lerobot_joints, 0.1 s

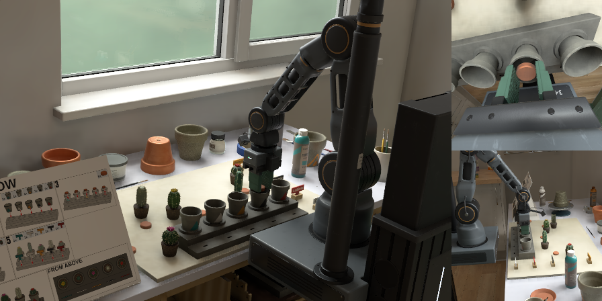R joints -4 3 142 0 35 3, 332 18 115, 0 0 -100, 1 -100 0, 29. Torso joints 434. Base. Camera -858 1238 846, 69 -63 -35, -65 -75 7
{"j1.pos": -4.0, "j2.pos": 2.8, "j3.pos": 142.3, "j4.pos": -0.4, "j5.pos": 35.2, "j6.pos": 3.4, "grip.pos": 30, "t1.pos": 433.8, "forward.pos": 0.0, "left.pos": 0.0, "turn_left.pos": 0.0}

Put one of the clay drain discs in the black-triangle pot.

{"j1.pos": -4.0, "j2.pos": 3.2, "j3.pos": 142.4, "j4.pos": -0.4, "j5.pos": 34.8, "j6.pos": 3.5, "grip.pos": 0, "t1.pos": 433.8, "forward.pos": 0.0, "left.pos": 0.0, "turn_left.pos": 0.0}
